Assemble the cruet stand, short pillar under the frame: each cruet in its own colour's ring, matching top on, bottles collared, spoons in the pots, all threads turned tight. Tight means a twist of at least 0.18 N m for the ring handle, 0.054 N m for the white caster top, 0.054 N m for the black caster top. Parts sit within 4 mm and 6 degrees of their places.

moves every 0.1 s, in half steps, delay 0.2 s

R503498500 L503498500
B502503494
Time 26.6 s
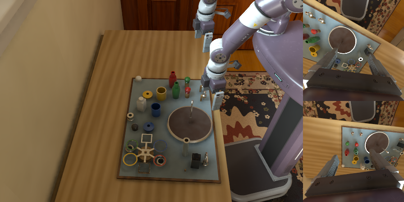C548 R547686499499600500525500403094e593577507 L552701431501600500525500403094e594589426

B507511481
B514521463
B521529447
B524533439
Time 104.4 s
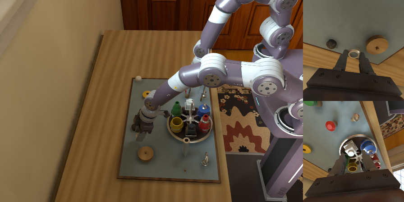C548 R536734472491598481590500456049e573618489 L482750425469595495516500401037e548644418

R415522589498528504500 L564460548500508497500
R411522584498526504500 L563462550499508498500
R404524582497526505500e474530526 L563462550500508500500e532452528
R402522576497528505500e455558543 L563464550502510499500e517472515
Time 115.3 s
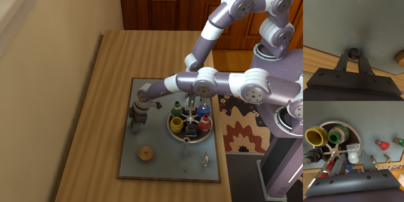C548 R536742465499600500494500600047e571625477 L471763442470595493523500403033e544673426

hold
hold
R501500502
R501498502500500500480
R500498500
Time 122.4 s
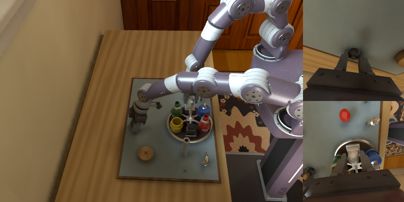C548 R536743465500600501600500504033e570625476 L471763442470595493523500403033e545673426

R503498500500504500500
R503498500500516500500
R503498500500534500500
R502500499500558500500
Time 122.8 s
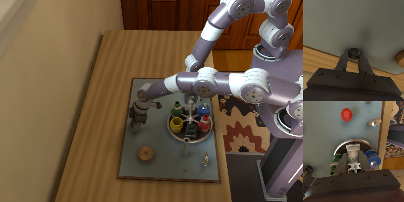C548 R536743465500600501600500503033e570625476 L471763442470595493523500403033e545673426

R502500499501578502500
R502500499501596502500
R500500500500606500500
R500500500500612500500
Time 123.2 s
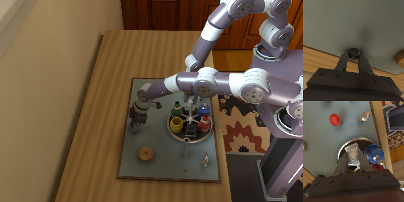C548 R536743465500600501591500458033e570625476 L471763442470595493523500403033e545673426

R500500500501614502500
R502500499501614502500
R503500500500612500500
R503500500500612500500
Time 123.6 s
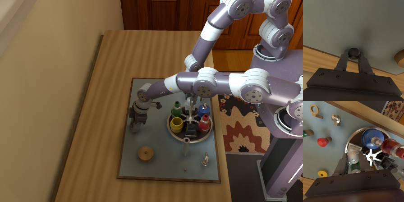C548 R536743465500600501531500405033e569625476 L471763442470595493523500403033e545673426

R503500500500614500500
R503500500502614499500
R503500500502612499500
R503500500502612499500
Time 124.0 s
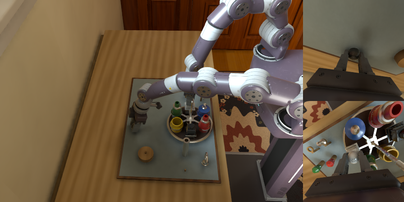C548 R536743465501600499451500413033e569625476 L471763442470595493523500403033e545673426

R503498500501612502500
R503500500501614502500
R500500500500612500500
R500500500502598499500
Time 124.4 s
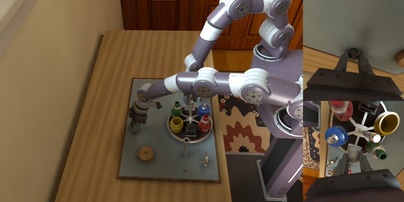C548 R537743465500600499403500477033e569625476 L471763442470595493523500403033e545673426

R500500500502582499500
R502502499500564500500
R503502500500550500500
R503502500501536502500
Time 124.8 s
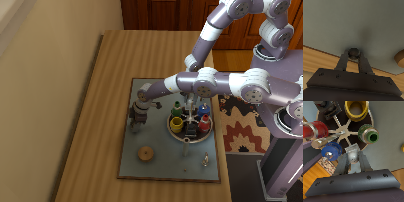C548 R536743465500600499409501543033e569625476 L471763442470595493523500403033e545673426

R502502499500526500500
R502502499500514500500
R503500500500506500500
hold
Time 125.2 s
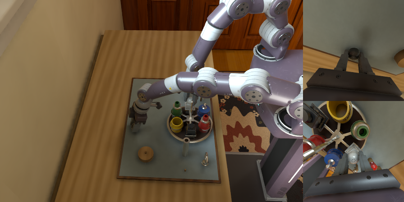C548 R536743465500600499422501563033e569625476 L471763442470595493523500403033e545673426

hold
R502500499500492500500
R502498499500486500511
R501498502500490500500
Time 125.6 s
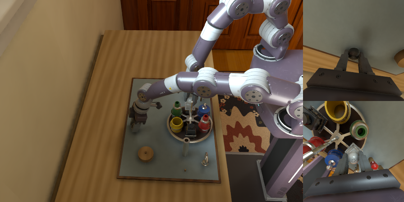C548 R536743465500600499422500562033e569625476 L471763442470595493523500403033e545673426

R501498502500496500500
hold
hold
hold
R502492499
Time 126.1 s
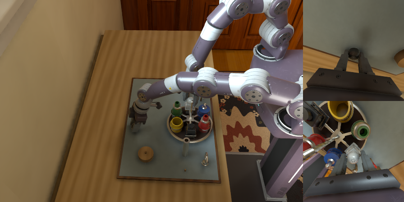C548 R536743465500600499419500559044e569625476 L471763442470595493523500403033e545673426

R502484499 L502496499
R503470500 L502488499
R501458504 L504478499500498500500
R495454517502492499500 L515470496500490500500
R483462534502484499500 L531468493500478500500
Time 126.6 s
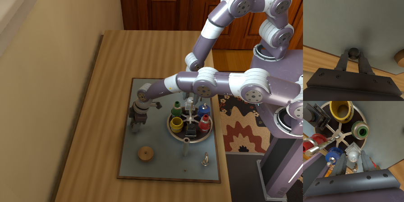C548 R536739465500600499419500559044e571621477 L471762442470595493523500403033e545671426

R467480562503472498500 L548464487500462500500
R453496586505462496523 L566462483499448498500
R447512601506456498500e469528551 L581460479499436498500e518418516
R443520605507452499500e464536552 L589458477500428497500e521422514
